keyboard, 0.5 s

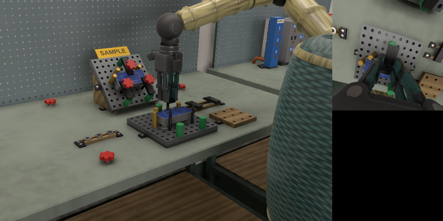R 18 374 1122, 1 100 0, 78 0 62, 26. Base. Camera 489, 1 36 93, 100 -3 0

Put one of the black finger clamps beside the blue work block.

> d2 f7 s1 k1 x26
